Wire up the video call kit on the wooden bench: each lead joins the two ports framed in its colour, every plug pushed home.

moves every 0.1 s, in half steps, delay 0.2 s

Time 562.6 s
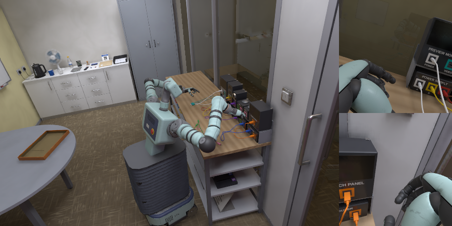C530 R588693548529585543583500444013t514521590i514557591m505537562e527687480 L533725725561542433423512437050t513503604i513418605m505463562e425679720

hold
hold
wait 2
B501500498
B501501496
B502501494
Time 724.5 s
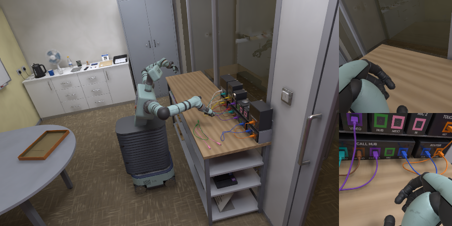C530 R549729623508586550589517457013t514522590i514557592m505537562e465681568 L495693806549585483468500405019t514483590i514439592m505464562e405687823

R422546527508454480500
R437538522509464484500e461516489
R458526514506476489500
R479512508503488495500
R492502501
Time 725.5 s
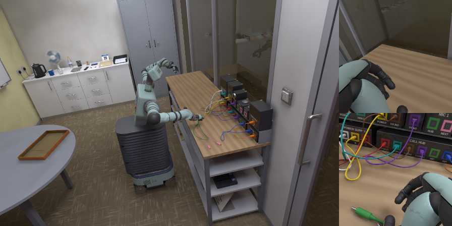C530 R528742631500581558600500500013t514522590i514557592m505537562e447685563 L495693806549585483468500405019t514483590i514439592m505464562e405687823

R499510518
R500518533
R502524542500502500500
R502528542
R502530534500502500500
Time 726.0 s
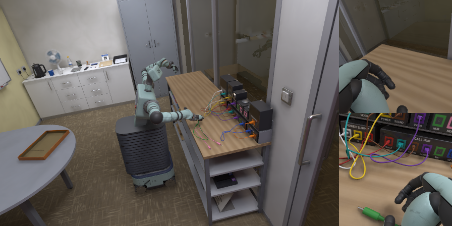C530 R529745636500581558600500500013t514522590i514557592m505537562e452685564 L495693806549585483468500405019t514483590i514439592m505464562e405687823

R500528522
R498522511
R498514502
R498508498
R498502498
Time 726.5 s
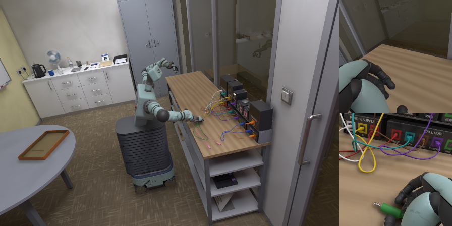C530 R529753643500581558600500499013t514522590i514557592m505537562e463684567 L495693806549585483468500405019t514483590i514439592m505464562e405687823

hold
hold
Rt500499500
Rt500503500i500495500
hold
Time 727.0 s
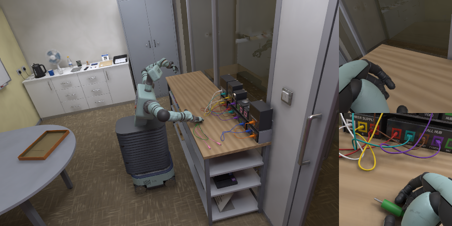C530 R529754643501581558600500499012t514522590i514557591m505537562e464684567 L495693806549585483468500405019t514483590i514439592m505464562e405687823

Rt500504500i500495500
Ri501495500
Rt500503500i501495500
Ri501495500
Rt500502500i499500500
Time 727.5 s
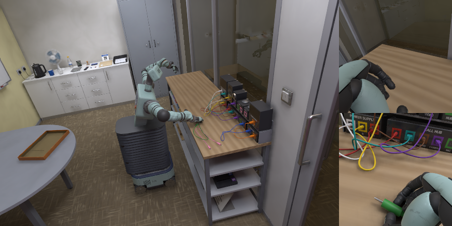C530 R529754643501581558600500499006t515526590i515551592m506537562e464684567 L495693806549585483468500405019t514483590i514439592m505464562e405687823

Rt500498500i500499500
Rt500507496i501492495m500500499
Rt502516491i504484489m500500497
Rt503522487i505480485
Rt502517491i503485490m500500497
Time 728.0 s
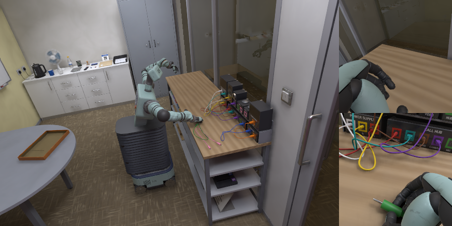C530 R529754643500581558600500499002t515527589i516547591m506537561e464684567 L495693806549585483468500405019t514483590i514439592m505464562e405687823

Rt502515493i503487493m500500497
hold
Rt501511495i502490495m500500497
Rt501509496i502491495
Rm500500498
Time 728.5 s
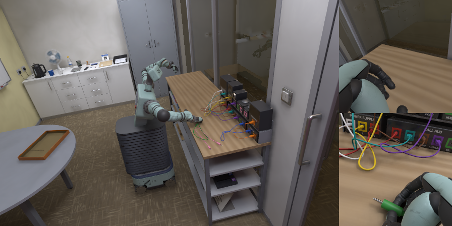C530 R529754643501581558600500499000t515529590i516546591m506537556e464684567 L495693806549585483468500405019t514483590i514439592m505464562e405687823

Rm500501498
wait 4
R500498500
hold
Rt501511495i502490494
Rt501510495
Ri502491495
R498496498t502512494i502489493
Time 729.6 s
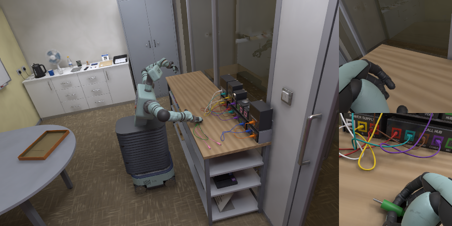C530 R529754643501581558600500499001t515528590i516547591m506538553e464684567 L495693806549585483468500405019t514483590i514439592m505464562e405687823

R500488498t501509496i501491495
R499478496500502498500
R498464490
R497454486t502509496
R497450484
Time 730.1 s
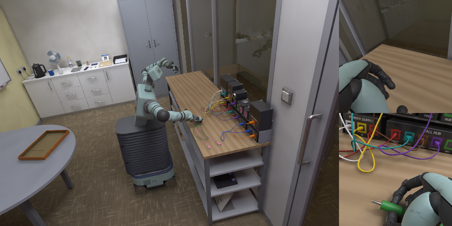C530 R529752642501582558600500498001t514528589i519546591m506538553e463684566 L495693806549585483468500405019t514483590i514439592m505464562e405687823

R497454484
R498470490
Rt503509496i497491494
hold
hold
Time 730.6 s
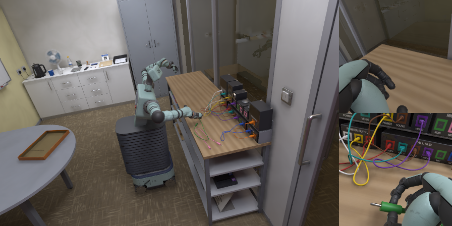C530 R529742639502582558600500498001t514529589i520546591m506538553e454684564 L495693806549585483468500405019t514483590i514439592m505464562e405687823

Rt504509496i497490494
R498500500
R498512509
R497526517
R497534519
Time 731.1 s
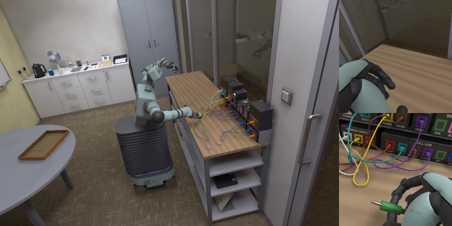C530 R529742639501582558600500498001t515528590i519546591m506538553e454684564 L495693806549585483468500405019t514483590i514439592m505464562e405687823

R499536514
R497528507
R496522501500498500500
R498514500
R498508500
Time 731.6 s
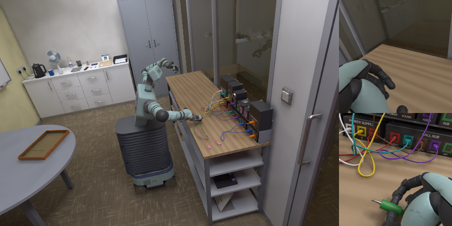C530 R529751643501581558600500498001t516528590i519546591m506538553e462684566 L495693806549585483468500405019t514483590i514439592m505464562e405687823

hold
Rt503510495
hold
hold
Rt501505498i498494497
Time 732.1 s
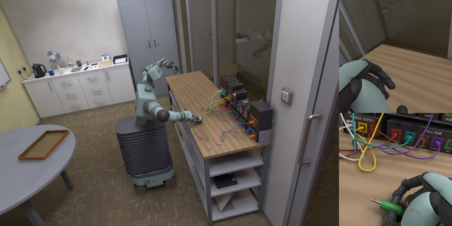C530 R529753643501582558600500499001t516528590i519546591m506538553e463684567 L495693806549585483468500405019t514483590i514439592m505464562e405687823

Rt499500500i500499500
R498494500t499499500i500501500
Rt500499500i502501500
R498494498t500498499i501502499
R500492498t500497500i501503499
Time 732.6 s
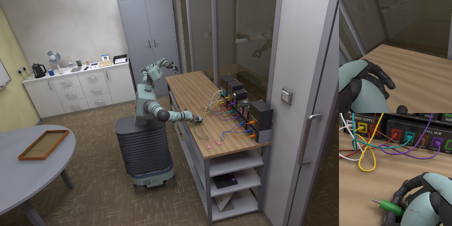C530 R529753643501582558600500499004t516527590i518548592m506538553e463684567 L495693806549585483468500405019t514483590i514439592m505464562e405687823

Rt498491500i499511499m500499504
R498494500t497487501i496515500m500498506
R498494500t497485502i496516500m500499506
R498494500t499492501i496511500m500500505
R498494500i497505500m500500504
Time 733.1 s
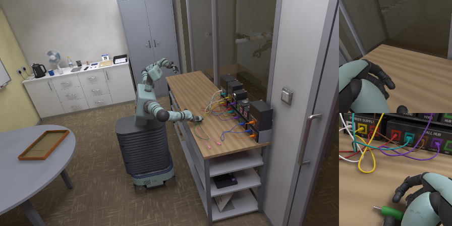C530 R529752643501582558600500499017t514518590i518558591m506537556e463684566 L495693806549585483468500405019t514483590i514439592m505464562e405687823

R498492500t500500499
R498488498
R497482496
R498474488
R498470476
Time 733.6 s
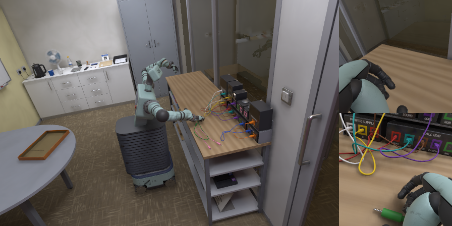C530 R529751643501582558600500499030t513510591i513568591m506536562e462684566 L495693806549585483468500405019t514483590i514439592m505464562e405687823

R497466462
R498468456e455510488
R499474462
R499482472
hold
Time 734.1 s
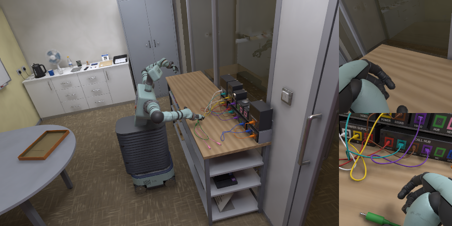C530 R529743635501582558600500498029t513510591i513568591m506536562e452685564 L495693806549585483468500405019t514483590i514439592m505464562e405687823

R499496496
hold
hold
R497500505t500502500i500497500
R498504509500498500500t501508500i501492500
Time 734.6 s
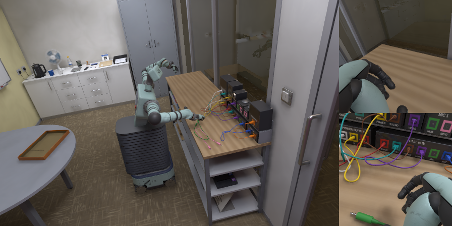C530 R529741631501581558600500499029t513510591i513568591m506536562e448686563 L495693806549585483468500405019t514483590i514439592m505464562e405687823

R498508513500496500500i500496500
R497510515500496500500t500510498i501491497m500500498
R497510517502494500500t500501500i500496500m499500500
R499508516500494500500t500499500i500496501
R499508516500496500500t500499501m500500501
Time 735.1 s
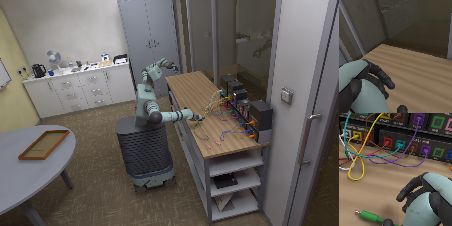C530 R529744634499582558600500501018t514518590i514561591m506536562e451685563 L495693806549585483468500405019t514483590i514439592m505464562e405687823

R497510515500496500500t500503500i500499500
R497512515500494500500t500504499i501495498
R499512516t501513496i502487494m500500498
R499514516500496500500t500501500i500498500m500501500
R498516513500496500500t500498501i499505502
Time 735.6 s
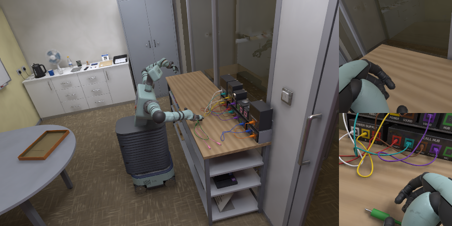C530 R529747638497581558600500506014t514520591i514558592m505536562e457684565 L495693806549585483468500405019t514483590i514439592m505464562e405687823

R498518509t500495502
R497520505m500500501
R498514500
R498506500
hold
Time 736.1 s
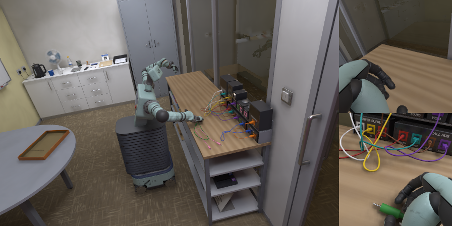C530 R529753642495581558600500508012t514522590i514557591m505537562e462684566 L495693806549585483468500405019t514483590i514439592m505464562e405687823

hold
hold
Rt500505500i500495500
hold
hold
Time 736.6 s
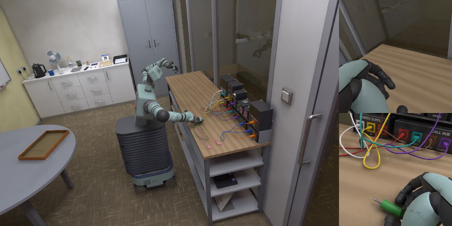C530 R529754642495581558600500508012t514522590i514557591m505537562e463684566 L495693806549585483468500405019t514483590i514439592m505464562e405687823

Ri501495500
hold
Rt500501500i501495500
Rt500502500i500495500
Rt500499500i499500500
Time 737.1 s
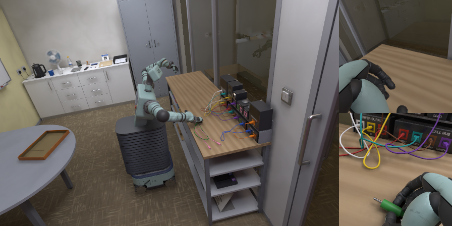C530 R529754642495581558600500508004t515527590i515550592m505537562e463684566 L495693806549585483468500405019t514483590i514439592m505464562e405687823

Rt500507496i501493495m500500499
Rt502516491i504485490m500500497
Rt503521486i505481485
Rt502517491i503485490m500500497
Rt502515492i503486492m500500497
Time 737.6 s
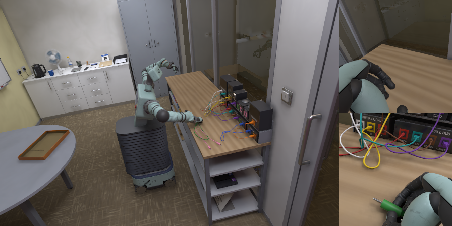C530 R529754642495581558600500508001t515528589i516547590m505537560e463685566 L495693806549585483468500405019t514483590i514439592m505464562e405687823

R500496500t502513494i503487493
Rt501509496i502491495m500500497
hold
Rm500500498
Rm500500498
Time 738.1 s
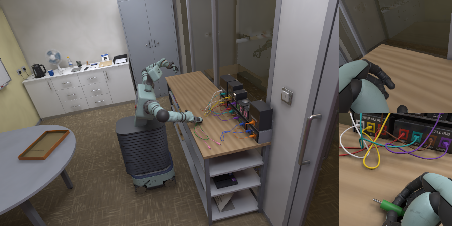C530 R529754642495581558600500508001t515528590i516547591m506537556e463684567 L495693806549585483468500405019t514483590i514439592m505464562e405687823

hold
hold
R500488498500498500500
R499478496
R500466492500498498500
R500456488
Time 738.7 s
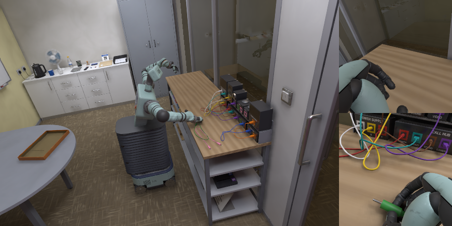C530 R529753642494581558600501509001t515528590i516547591m506537553e463684566 L495693806549585483468500405019t514483590i514439592m505464562e405687823

R499452484
R499454484
R498470490
hold
hold
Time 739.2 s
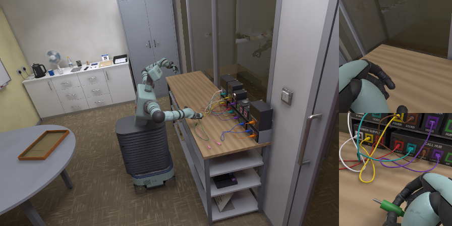C530 R529742638495582558600500510001t515528590i516547591m506537553e455684564 L495693806549585483468500405019t514483590i514439592m505464562e405687823

hold
R498470500504508499500
R502444498508520500500
R524438489507530503500
R549444481505538507500t502512494i503488493m500501499
R572464474502542512500t501511495i502489494
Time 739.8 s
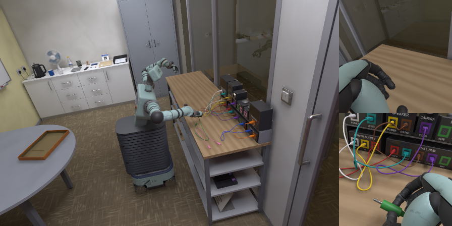C530 R530736638499580560600500502001t515528590i516547591m506537553e452684564 L495693806549585483468500405019t514483590i514439592m505464562e405687823

R584486470499540514500t502513493i503487492
R587496467497540515500t502516491i503485490
R587498467496542513500t503518490i504484488e571478533
R585496468494546509500t503520488i504482486
R585494468491548508500t504521487i505480485
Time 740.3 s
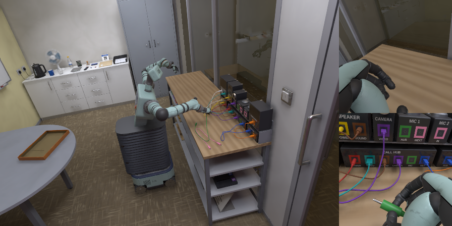C530 R547728632511579560595510470001t515528590i516547591m506538553e464682568 L495693806549585483468500405019t514483590i514439592m505464562e405687823

R587498467491550506500
R587500467490552502500
R584500470487554496500i505481485e576486567
R580500471485554495500
R576510473483552495500
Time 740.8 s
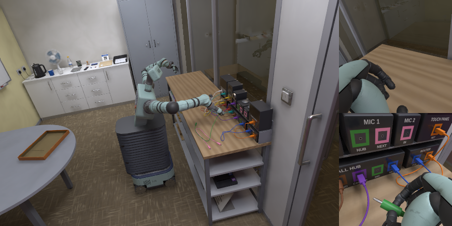C530 R572728622527584547571516431001t515529590i516546591m506538552e483677579 L495693806549585483468500405019t514483590i514439592m505464562e405687823

R567528477483550497500
R542554486486542499500
R524574496490532502500
R520566500494520501500
R525546503496510501500t502519489i504482487
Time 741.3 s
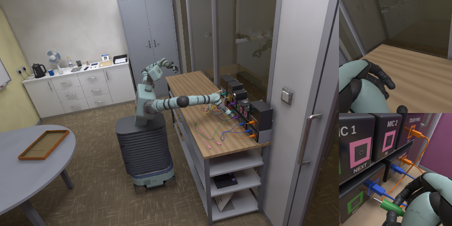C530 R594735614545588516528503404000t515529590i516546591m506538552e501678600 L495693806549585483468500405019t514483590i514439592m505464562e405687823

R523526504t503521487i505481485
R515512503t502519488i504482486
R506502501t503518489i504483487
Rt502515492i503486490m500500499
R498496498t502510495i502490494
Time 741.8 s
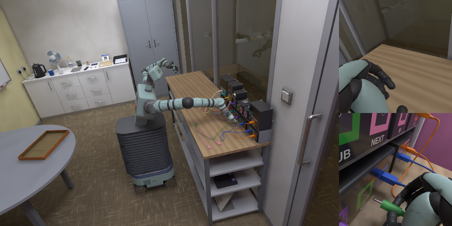C530 R600747615545589509518501402000t515529590i516546591m506538552e509687610 L495693806549585483468500405019t514483590i514439592m505464562e405687823

Rt502509496
Ri502490494
hold
R500496500
R508496499498502500500
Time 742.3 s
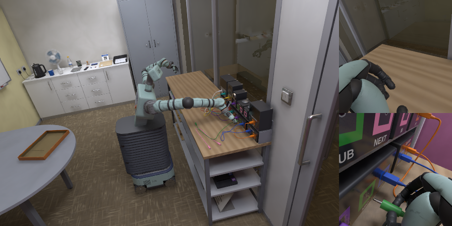C530 R601747615546589509518500402001t515528590i516547591m506538552e509688610 L495693806549585483468500405019t514483590i514439592m505464562e405687823

R510498498
R508498500
R506496499500500500500
R504496499
R502496500
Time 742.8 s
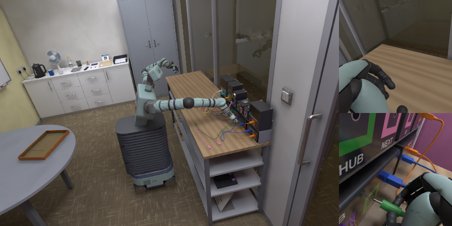C530 R604747615545589508517500401002t515528590i516547591m506538552e510689613 L495693806549585483468500405019t514483590i514439592m505464562e405687823

hold
Rt501511494i502489493m500500501
Rt502514493i503487492
Rt502516492i503485490
Rt503518491i503483488
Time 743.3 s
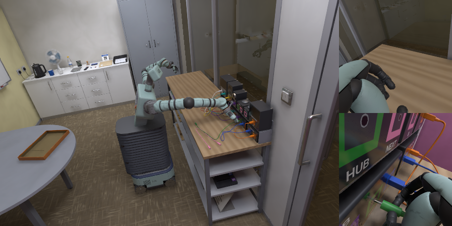C530 R604747615545589508517500401001t515528590i516547591m506538552e511690614 L495693806549585483468500405019t514483590i514439592m505464562e405687823

R500496500500500498500t503518490
R502496502501500494500t503514493i503486491
R505496505502500489500t503516491i503484489
R507494507504498487500t504518490i504482487
R510496508504498487500t504520488i504481485
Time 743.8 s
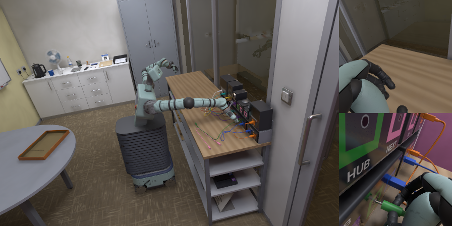C530 R605747615547588508517500401001t514529590i516547591m506538552e511690614 L495693806549585483468500405019t514483590i514439592m505464562e405687823

R510496508502500489500t505521487i505480484
R510496510501500494500t505521487
R512496510
R514496512
R516496511
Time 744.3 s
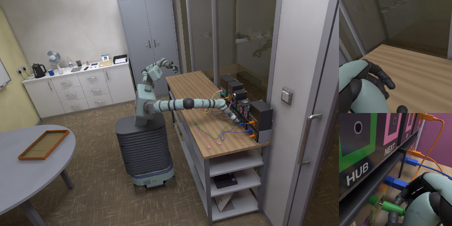C530 R607747616555583509517500401000t513529589i516547591m506538552e510691613 L495693806549585483468500405019t514483590i514439592m505464562e405687823

R514496512
hold
hold
R505496505t504515491i504484489
R503496504t501506498i501494497
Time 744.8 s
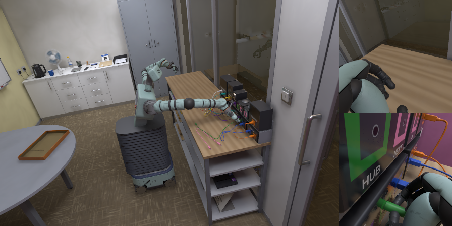C530 R609747616555583509516500401000t512530589i515547591m506538552e511692615 L495693806549585483468500405019t514483590i514439592m505464562e405687823

R500496502t500499500i500500501
R496494501i500501500
R487482498t501498500
R477464496t501498500i500501499
R464452493t500494500i499506499m500500502
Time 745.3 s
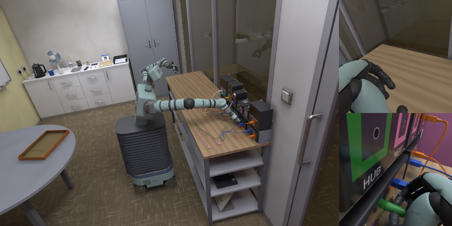C530 R609746617555583510517500401003t512528589i515550593m506538552e511692614 L495693807549585483468500405019t514483590i514439592m505464562e405687823

R455448490t501494501i499508500m500499505
R448440492502498500500i499506500
R442436493504492497500t502498501m500500505
R439458499511476492500m500500505
R436486508518460488500
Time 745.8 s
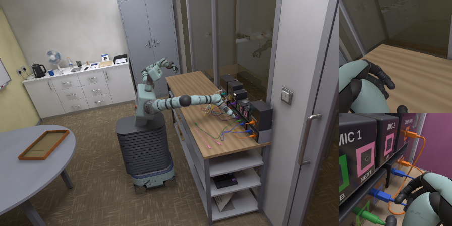C530 R598733615556582511519500402012t513522590i514557592m506537557e504680604 L495693806549585483468500405019t514483590i514439592m505464562e405687823

R437500514524454487500m500500503
R440506515524454489500
R436510518522452490500
R429512522518450488500
R419512525510448486500
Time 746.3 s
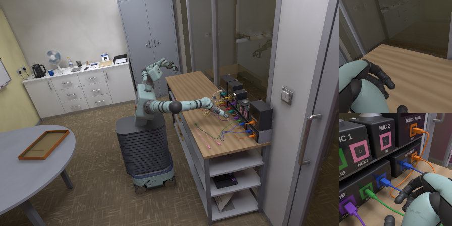C530 R581731619554571546554513417013t514522590i514557592m506537562e486678581 L495693806549585483468500405019t514483590i514439592m505464562e405687823

R412514529503448485500
R408514530497448486500
R408516530493448487500
R408516530490446490500
R410516529487446494500
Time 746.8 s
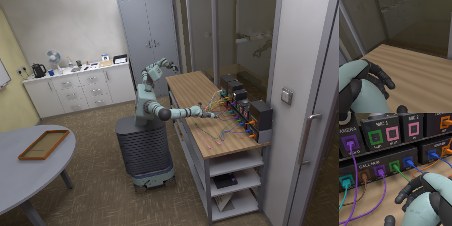C530 R558734627534563569587506452013t514522590i514557592m506537562e466683568 L495693806549585483468500405019t514483590i514439592m505464562e405687823

R418514528483448497500
R423514525482450499500
R428512526478450500500
R432510527478450500500
R443508523482458501500
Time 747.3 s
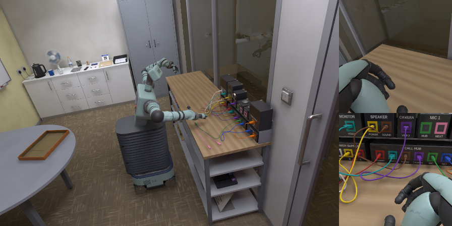C530 R536739634506572569600498493013t514522590i514557592m506537562e454683564 L495693806549585483468500405019t514483590i514439592m505464562e405687823

R460504514486470501500
R479500506492484500500
R493498503498494500500
hold
hold
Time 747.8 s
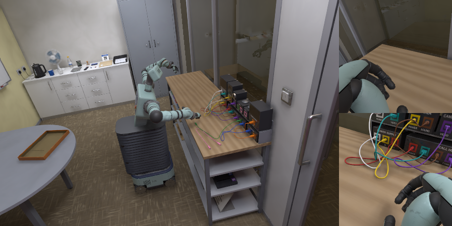C530 R523741638486582556597500525013t514522590i514557592m506537562e452683564 L495693806549585483468500405019t514483590i514439592m505464562e405687823

B500499500
B500491500
B500477501
B501466501
B501463501
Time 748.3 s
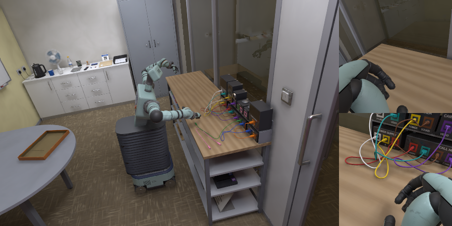C530 R523741637485582555597500526013t514522590i514557592m506537562e452683563 L495694805549585483468499405019t514483590i514439592m505464562e405687821

B501470501
B500485500
hold
hold
hold
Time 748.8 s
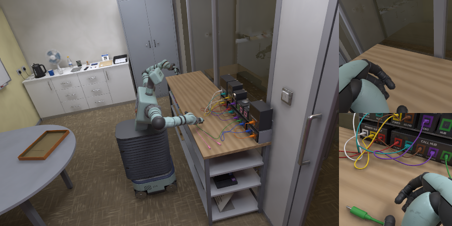C530 R526742620485581557597500526013t514522590i514557592m506537562e456683547 L498692788549586484469500405019t514483590i514439592m505464562e408687806

hold
hold
hold
hold
R496496503
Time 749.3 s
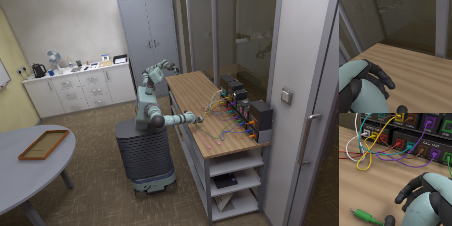C530 R526742622485581556597500526013t514522590i514557592m506537562e455683548 L498693790549585483469500405019t514483590i514439592m505464562e408687807

hold
R498498500
R496504511
R492514524500502500500
R490522532
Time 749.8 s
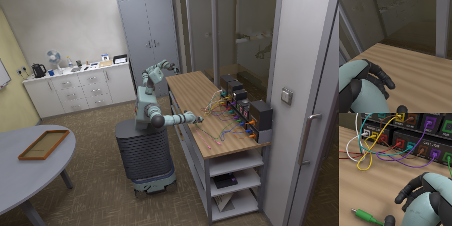C530 R526742623485582556597500526013t514522590i514557592m506537562e455683548 L498693790549585483469500405019t514483590i514439592m505464562e408687807

R489528539500502500500
R489528537500504500500
R489528529
R495524515
R497520507
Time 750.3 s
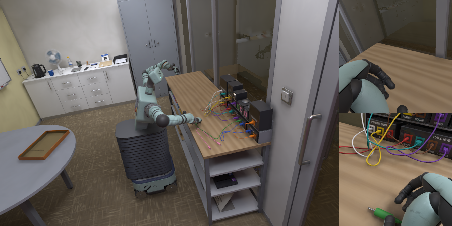C530 R524749632486582556597500523013t514522590i514557592m506537562e463684549 L498693790549585483469500405019t514483590i514439592m505464562e408687807

R498512502
R498504500
R498500498
hold
hold
